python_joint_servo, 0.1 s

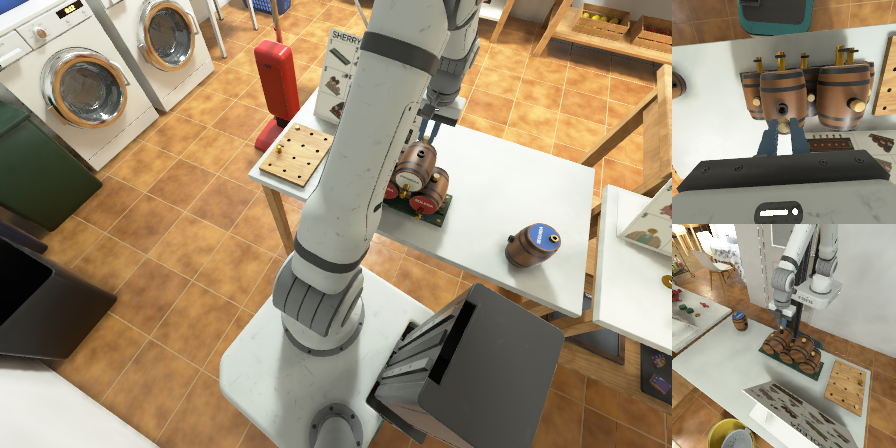R joints 85 28 107 -1 45 -4, 98 -511 265, -1 0 -100, 99 15 -1, 16. Torso joints 600. Base. Head -55 61. Camera -39 96 833, 28 -40 -87, -82 -57 0
arm.servo_j([1.492, 0.496, 1.863, -0.014, 0.779, -0.063])
arm.gripper.move(0.016)
torso.move(0.600)
base.move(0.000, 0.000, 0.000)
head.move(-0.960, 1.064)

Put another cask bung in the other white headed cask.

arm.servo_j([1.497, 0.501, 1.863, -0.003, 0.779, -0.075])
arm.gripper.move(0.000)
